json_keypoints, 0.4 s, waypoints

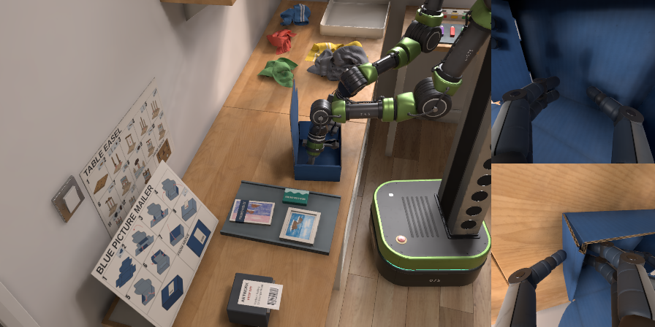R 481 15 50, 34 27 -90, -8 96 26, 26, tips 0 -18 143, 12 28 146, -12 22 146. L 559 148 32, 11 -44 -89, 13 89 -43, 40, tips 0 29 145, 12 -28 147, -12 -28 146. Base. Camera 619 1395 1221, 10 -71 -70, -99 -5 -10
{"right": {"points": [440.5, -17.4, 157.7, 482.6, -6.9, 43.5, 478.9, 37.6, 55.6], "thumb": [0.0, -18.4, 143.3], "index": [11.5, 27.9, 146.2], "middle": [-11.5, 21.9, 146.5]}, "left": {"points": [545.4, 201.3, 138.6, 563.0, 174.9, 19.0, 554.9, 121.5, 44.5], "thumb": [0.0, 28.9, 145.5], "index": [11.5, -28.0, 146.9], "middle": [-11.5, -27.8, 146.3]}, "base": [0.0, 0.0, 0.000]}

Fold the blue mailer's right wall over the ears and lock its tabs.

{"right": {"points": [442.5, -16.8, 156.8, 483.0, 2.4, 44.7, 481.0, 28.0, 51.5], "thumb": [0.0, -10.3, 141.0], "index": [11.5, 17.5, 144.2], "middle": [-11.5, 8.3, 143.4]}, "left": {"points": [547.4, 201.4, 137.1, 566.3, 184.4, 13.1, 555.5, 112.3, 47.6], "thumb": [0.0, 50.8, 147.5], "index": [11.5, -27.9, 147.0], "middle": [-11.5, -27.9, 146.2]}, "base": [0.1, -0.3, -0.001]}
